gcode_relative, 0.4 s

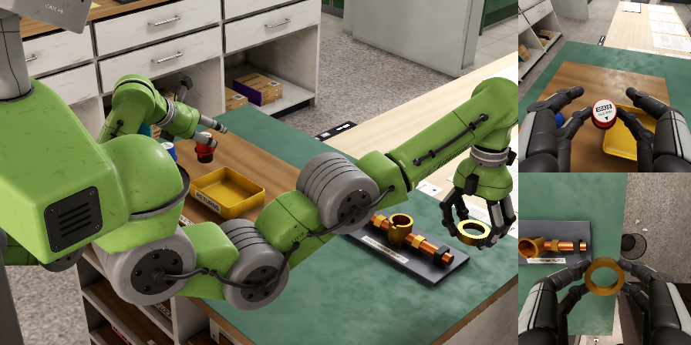R 652 -381 994, 0 0 -100, 0 -100 0, 37, tips 19 -27 146, 18 26 146, -18 26 146, -18 -26 146. L 556 229 1003, 78 10 -62, 14 -99 1, 60, tips 18 38 147, 18 -38 147, -18 -24 150, -18 24 150. Base. Camera -314 -815 1727, 60 61 -52, 71 -71 -1

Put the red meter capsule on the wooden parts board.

T1 G91 G1 X0.3 Y0.4 Z0.0 A0.0 B0.0 C0.0 S22.3
T2 G91 G1 X50.1 Y52.4 Z-33.9 A0.0 B-0.3 C1.8 S60.1
